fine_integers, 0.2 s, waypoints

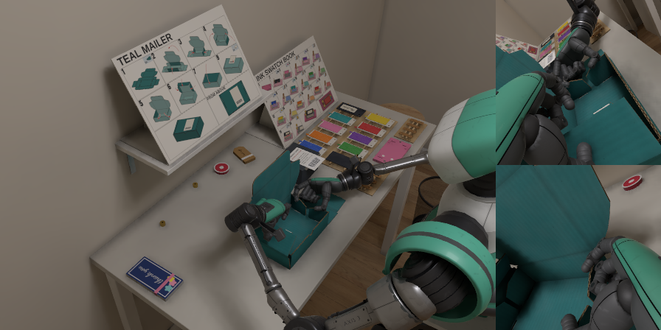R 485 -78 62, -1 94 -34, 100 0 -3, 37, tips 15 11 112, 15 83 114, 6 44 74, -10 40 66, -21 39 60. L 483 77 100, 0 -26 -96, 0 96 -26, 28, tips 16 -17 107, 16 -76 107, 6 -44 74, -10 -40 66, -21 -39 60. Base. Camera -13 855 1112, 47 -60 -64, -80 -60 -1
48495,-7827,6216,-14755,-14411,-10003,3711,1499,1118,11205,1523,8275,11356,641,4384,7439,-975,4022,6576,-2131,3899,5981,48291,7656,9955,19,-31108,4189,2750,1630,-1739,10672,1613,-7615,10742,607,-4364,7430,-968,-4024,6612,-2091,-3919,5955,0,0,0

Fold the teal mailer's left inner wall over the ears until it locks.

48331,-7780,4784,-14765,-14187,-9808,3754,808,1199,11191,990,8490,11329,642,4382,7446,-964,4028,6488,-2104,3903,5994,48489,4695,8605,18,-30718,6400,2771,1629,-1776,10662,1598,-7625,10744,608,-4404,7378,-977,-4001,6546,-2144,-3919,5930,-1,-4,-2
